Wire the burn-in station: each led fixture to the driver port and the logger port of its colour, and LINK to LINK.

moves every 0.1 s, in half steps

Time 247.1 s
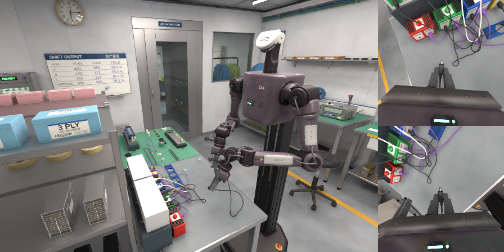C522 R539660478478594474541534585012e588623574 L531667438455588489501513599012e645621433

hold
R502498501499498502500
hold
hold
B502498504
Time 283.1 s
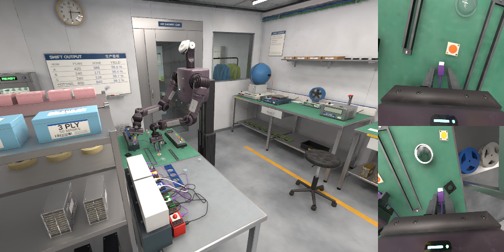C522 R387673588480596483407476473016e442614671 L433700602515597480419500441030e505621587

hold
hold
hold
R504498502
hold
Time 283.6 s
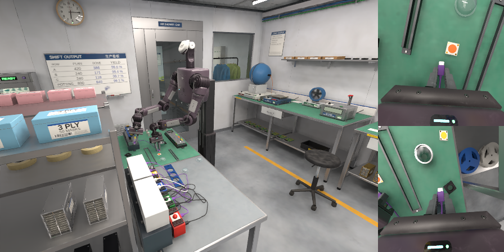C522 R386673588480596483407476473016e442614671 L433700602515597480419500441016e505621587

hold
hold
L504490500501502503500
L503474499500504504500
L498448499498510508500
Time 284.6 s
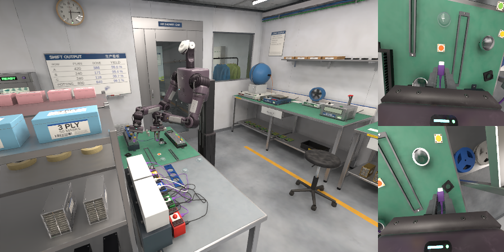C522 R386667588476595481405473482016e444615672 L432672602496597477410486458016e508621570

R499436506488526507500 L499408493496520513500e496486449
R500432513487528509500 L500412482494522513500
R502432532486528506500 L502422459495526511500
R505434549486526506500 L504434437493530510500
R506442565486524506500 L506452420492530507500
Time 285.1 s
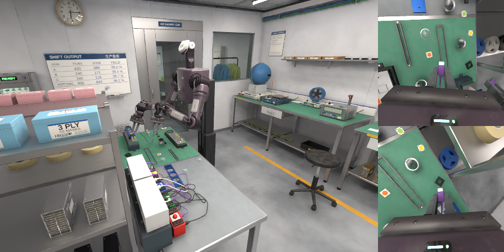C522 R386648597464590476407466511016e452620677 L431650591479595476405474483016e511617554

R506450579487522505500 L509466409491530505500
R507456586488520505500 L509474404489530504500
R507456586488520505500 L508476402488530505500
R506462579489516504500 L508476403488530505500
R505468567490514502500 L508476403487530503500
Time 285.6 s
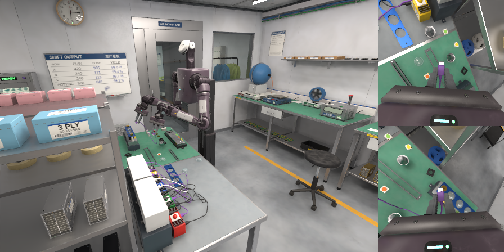C522 R388637619456586473412465532016e471624683 L433643564468591475406470514016e530617550

R503476548493510501500 L508474403486530502500
R501486530497506501500 L508474403485528504500
R502494514 L506476402485528504500
L507476405485528504500
L508478412485526504500
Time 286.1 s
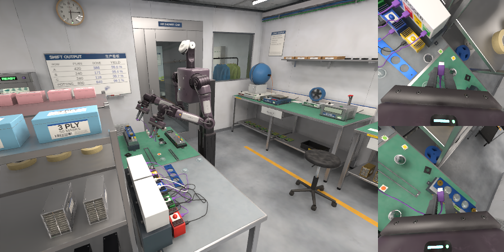C522 R388634625454585473414465536016e478625680 L435636536458587473414471543016e539623571

L509480424487522503500
L506486447490516502500
L502492470495510502500
L500496487497504501500
hold
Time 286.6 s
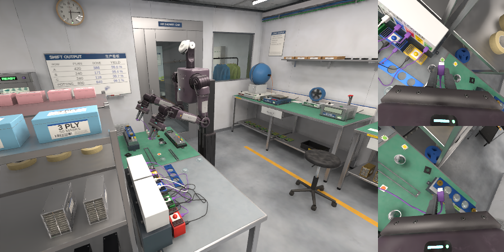C522 R388634625455585473413465536016e478625681 L436634525454584473420473554016e530625587

hold
hold
hold
hold
R501500503 L500498504
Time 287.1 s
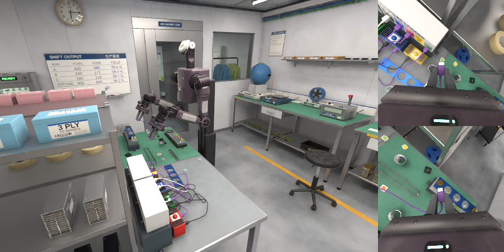C522 R388634625455585472413465536016e478625680 L436634526454584473420473553016e530625586

L500498504
R501498503
hold
hold
B500501500
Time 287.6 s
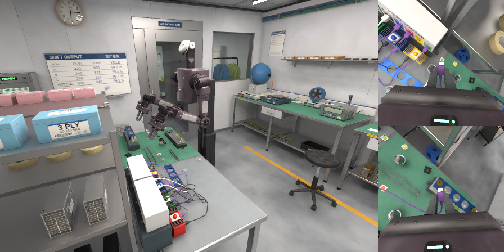C522 R388634625455585472413465536016e478625680 L436634526454584473420473553016e530625586

B501506500
B503515500
B505527500
B506537500
B507545500
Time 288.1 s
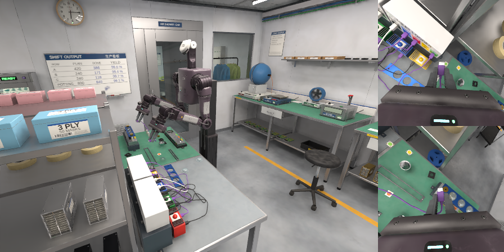C522 R391634612455585472413466536016e480625670 L439634514454584472420474554016e533625576

B508551501
B509555501
B509557500
B509556500
B509554500
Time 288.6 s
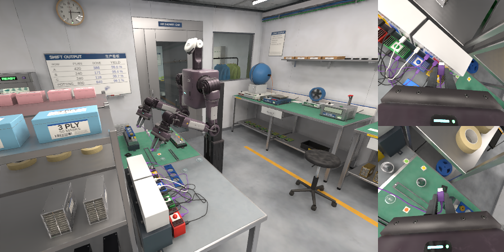C522 R401634581455585472413465536016e490625640 L449634482454584473420473553016e543625546

B509550500
B508543500
B506535500
B504525500
B502515500
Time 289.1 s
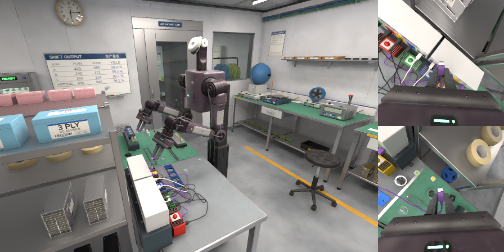C522 R407634561454585473413465536016e496625618 L455634462454584473420473553016e549625524

hold
hold
hold
hold
hold
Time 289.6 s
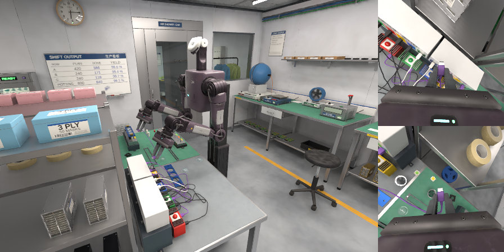C522 R406634562455585472413465536016e496625617 L455634463454584472420473553016e549625523

hold
hold
hold
hold
hold
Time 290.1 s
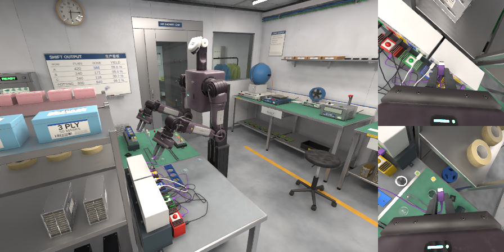C522 R407634562455585472413465536016e497625617 L455634463454584473420473553016e549625523

R510504494498504499500 L503504504499504497500
R521510484497508496500 L506510505496508496500
R537518471493516492500 L512518508493516492500
R552526459490522488500 L516526512493524488500
R564532451490526488500 L517532515491528487500
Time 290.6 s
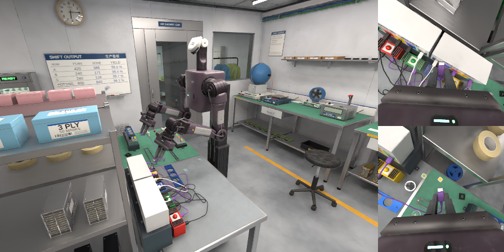C522 R416639553456586474418473550016e493624627 L457639465456586475427482566016e551625525

R569536447489528486500 L518534518489530486500
R570538443487530485500 L518536518490532484500
R571538442487530485500 L517536515490532484500
R570538443489530486500 L518534513491530487500
R572538444489530486500 L516530512493526488500
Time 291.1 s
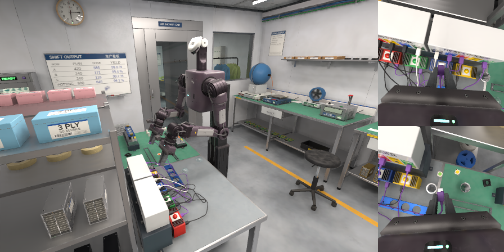C522 R435650538461589478434490574016e479621635 L462649469462590479449499586016e556624528

R572542444491530487500 L513522511495520491500
R570548445491530487500 L508512506496512494500
R565558450494526486500 L504504504
R560570456498520486500
R548578466502514487500
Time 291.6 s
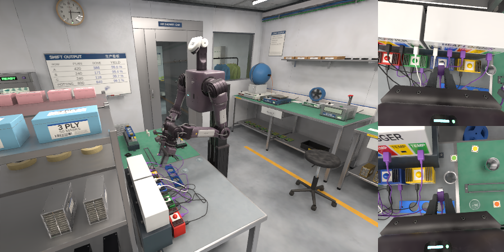C522 R452667524468593483454500589016e473621625 L463652470464591479455503589016e557624528

R537584476504508488500
R529588483504502487500
R521584486505500489500
R499572484504500493500
R480556481502500496500
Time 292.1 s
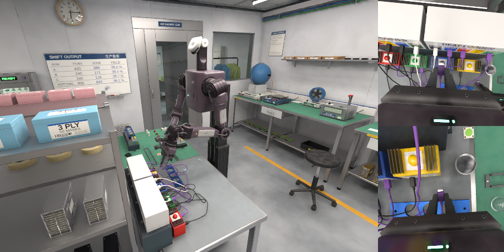C522 R456690518476596488456500590016e477622614 L463652470464591479455502589016e557624528

R478536476
R486520471
R499508466e492490458
R510500467
R512498484
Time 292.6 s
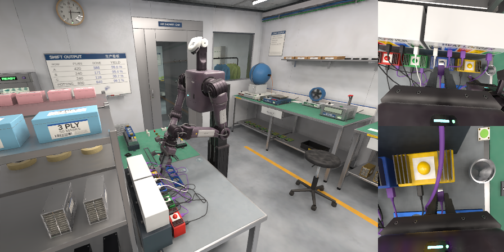C522 R454694509476596488456500590016e475619604 L463652470464591479455502589016e557624528

R508498502
hold
hold
hold
hold
hold
